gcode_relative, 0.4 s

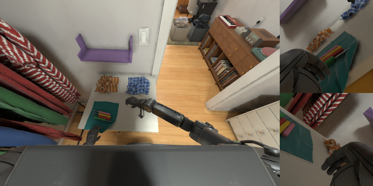R 434 88 887, 16 30 -94, 44 83 34, 30, tips 13 18 104, 18 61 105, 3 61 105, -11 61 103, -23 62 91. L 244 291 844, 34 1 -94, -94 -2 -34, 41, tips 13 -13 105, 18 -66 105, 3 -66 106, -10 -66 102, -23 -68 92. Base. Head 0 57. Camera 129 17 1547, 54 -1 -84, 0 -100 1

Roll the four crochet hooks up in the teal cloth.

T1 G91 G1 X0.0 Y0.0 Z0.0 A0.0 B0.0 C0.0 S30.5
T2 G91 G1 X12.7 Y0.3 Z27.6 A-0.1 B1.9 C-0.7 S44.2
